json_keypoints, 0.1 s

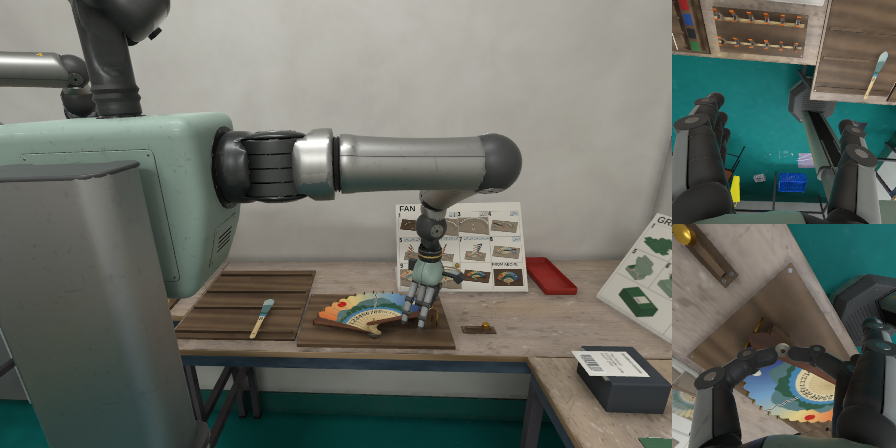R 372 -529 75, 0 0 -100, -84 54 0, 10, tips 0 -16 129, 23 89 139, 0 12 131, -23 87 140. L 418 358 416, -1 0 -100, 0 -100 0, 126, tips 0 76 145, 23 -74 147, 0 -74 147, -23 -74 147. Base. Camera -510 -392 632, 94 11 -33, 10 -99 -5
{"right": {"points": [372.0, -529.6, 195.4, 384.2, -537.3, 75.4, 359.3, -521.2, 75.5], "thumb": [0.0, -15.7, 128.8], "index": [23.0, 89.4, 139.4], "middle": [0.0, 11.6, 130.8], "ring": [-23.0, 87.0, 140.2]}, "left": {"points": [418.9, 358.0, 536.0, 417.9, 284.5, 416.3, 418.1, 430.6, 415.8], "thumb": [0.0, 75.7, 144.9], "index": [23.0, -74.1, 146.5], "middle": [0.0, -74.1, 146.5], "ring": [-23.0, -74.1, 146.5]}, "base": [0.0, 0.0, 0.000]}

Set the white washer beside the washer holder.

{"right": {"points": [381.8, -589.8, 195.4, 391.8, -592.9, 75.4, 372.7, -587.2, 75.3], "thumb": [0.0, -13.1, 127.0], "index": [23.0, 88.9, 139.7], "middle": [0.0, 8.2, 128.4], "ring": [-23.0, 87.0, 140.1]}, "left": {"points": [419.0, 358.2, 536.0, 417.9, 284.7, 416.3, 418.0, 430.8, 415.8]}, "base": [0.1, 0.0, 0.000]}
